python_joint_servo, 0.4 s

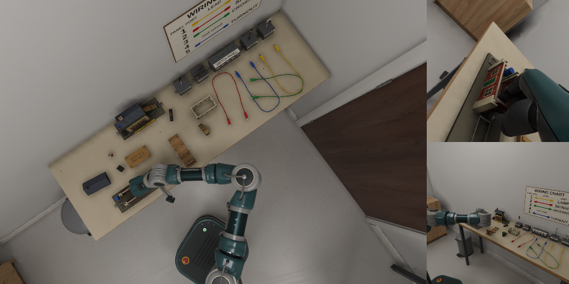R joints 81 75 -97 108 104 -36 -47, 500 -232 37, 19 0 -98, 42 90 8, 0, tips 14 41 124, 16 55 125, 6 45 63, -10 43 55, -22 42 50. Torso joints 627. Base. Camera 276 -451 1277, 6 -9 -99, -84 -54 0
arm.servo_j([1.408, 1.308, -1.699, 1.888, 1.824, -0.634, -0.819])
arm.gripper.move(0.000)
arm.move_thumb(0.014, 0.041, 0.124)
arm.move_index(0.016, 0.055, 0.125)
arm.move_middle(0.006, 0.045, 0.063)
arm.move_ring(-0.010, 0.043, 0.055)
arm.move_little(-0.022, 0.042, 0.050)
torso.move(0.627)
base.move(0.000, 0.000, 0.000)

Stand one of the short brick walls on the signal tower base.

arm.servo_j([1.398, 1.302, -1.703, 1.883, 1.822, -0.622, -0.822])
arm.move_thumb(0.017, 0.048, 0.121)
arm.move_index(0.017, 0.048, 0.123)
arm.move_ring(-0.010, 0.043, 0.056)
